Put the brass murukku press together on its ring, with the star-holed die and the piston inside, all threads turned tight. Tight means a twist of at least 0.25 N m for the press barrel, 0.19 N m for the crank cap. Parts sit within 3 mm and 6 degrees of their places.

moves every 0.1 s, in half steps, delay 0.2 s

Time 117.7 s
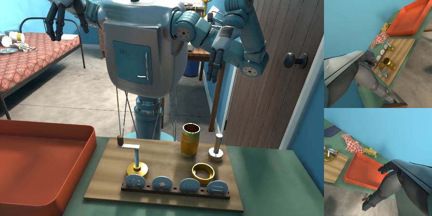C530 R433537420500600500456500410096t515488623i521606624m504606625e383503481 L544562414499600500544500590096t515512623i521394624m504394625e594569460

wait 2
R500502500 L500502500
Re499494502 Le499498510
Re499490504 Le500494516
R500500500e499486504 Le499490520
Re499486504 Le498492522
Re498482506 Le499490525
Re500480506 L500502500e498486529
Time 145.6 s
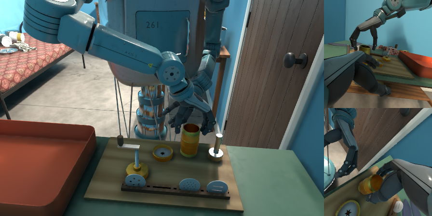C530 R524597384490599498597510522068t515505624i521588625m504588625e441518372 L508607416421553470474515595074t515498625i521409626m504408625e563571520

Rt500512500i500488500m500488500
Rt500502500i500498500m500499500
Rt501512498i500493499m500498499
Rt502525495i499486498m500494498
Rt502532492i499481496m500490497
R500498500t502529493i499481496
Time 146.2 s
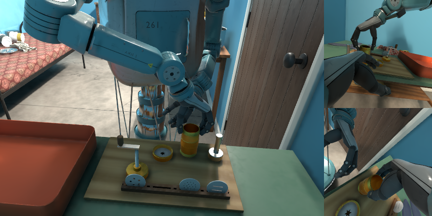C530 R524597384490599498597510522049t515514624i521579625m504579625e441518372 L508607416421553470474515595074t515498625i521409626m504408625e563571520

R500478500t502532491i499477495m501487497
R500456500500494500500
R494454498500470500500
R483466495499442502500t503532491
R477480494500420500500
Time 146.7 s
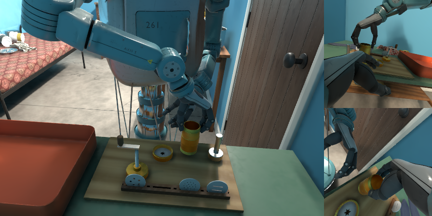C530 R524593384490599498597510524046t515517624i521578625m504578625e440515371 L508608416421553470474515595074t515498625i521409626m504408625e563571520

R474488495500408500500t503530492i499478495
R474494497500404500500
R472494495500404500500t502529493i500480496m500489498e538508504
R472494495500404500500t502528493e545500504
R471496494500402500500e548498505
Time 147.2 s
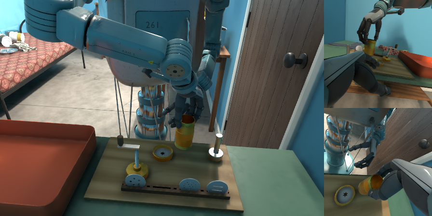C530 R518589383493599491560511579046t515517624i521578625m504578625e442518372 L508608416421553470474515595074t515498625i521409626m504408625e563571520

R471496494500402500500t502527493i499481496e550496505
R471498492499404502500t502526494e542492507
R472498490498404501500e540490507
R472498490498404499500t502525494i498482496m501490497e532486505
R472498490498404499500e524484502
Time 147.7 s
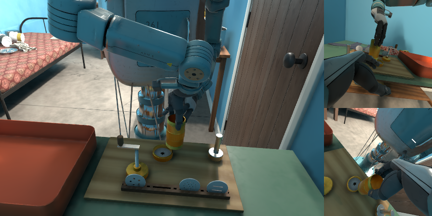C530 R511588381502600490480510597046t515517624i522578625m504578626e453517373 L508607416421553470474515595074t515498625i521409626m504408625e563571520

R471500492499404502500e520484501
R475498493499416502500e510484501
R483498495500434500500t502527494i500481497e502486499
R488498497500460500500e501490498
R496498499500484500500
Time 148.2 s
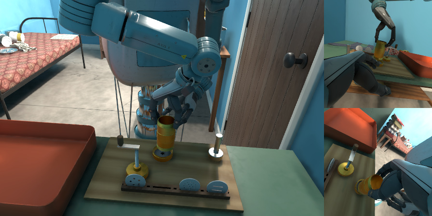C530 R504588379509599495414510550046t515516624i521578625m504578625e458514374 L508608416421553470474515595074t515498625i521409626m504408625e563570520

hold
R500498500
hold
Rt501526494i498483496
hold
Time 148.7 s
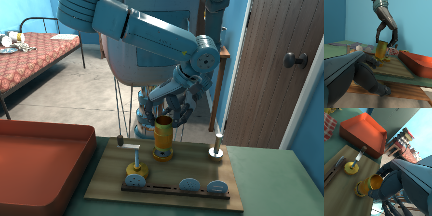C530 R503588379510599497407510534046t515516624i522577626m504578625e458512374 L508607416421553470474515595074t515498625i521409626m504408625e563571520

L500500494
L500496471
Rt502527494i499482497 L501492444
L502488418
L503490399
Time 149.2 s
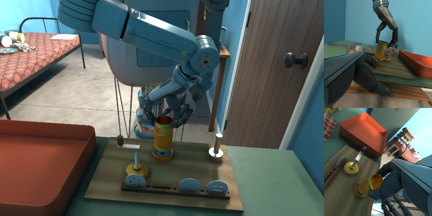C530 R503588379510599496407510534046t515516624i521578625m504578625e458512374 L508607414421553470474515595074t515498625i521409626m504408625e562572518

L503494391e493524398
L503502397e507516398
L501510419
L501514444i500497499
L499510473i501497499
